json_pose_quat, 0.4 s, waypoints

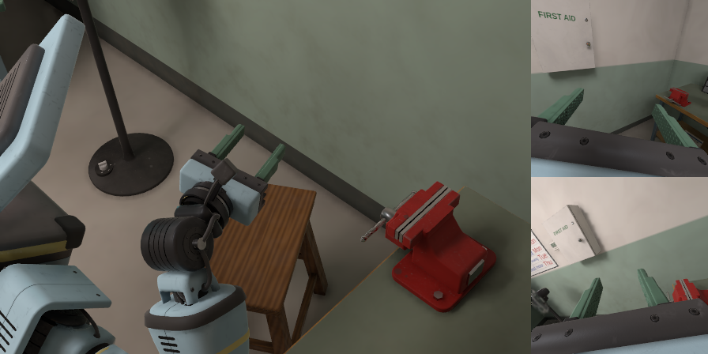R 437 -376 1254, 96 29 -4, 28 -94 -18, 57. L 398 291 1269, 87 -49 -8, -50 -84 -20, 110. Camera -45 -965 1999, 44 52 -73, 71 -70 -8
{"right": {"position": [0.437, -0.376, 1.254], "rotation": [0.161, -0.721, -0.041, -0.673], "gripper": 0.057}, "left": {"position": [0.398, 0.291, 1.269], "rotation": [0.106, 0.686, -0.260, 0.671], "gripper": 0.110}}

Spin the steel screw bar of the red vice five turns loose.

{"right": {"position": [0.472, -0.383, 1.259], "rotation": [0.165, -0.718, -0.042, -0.675], "gripper": 0.000}}
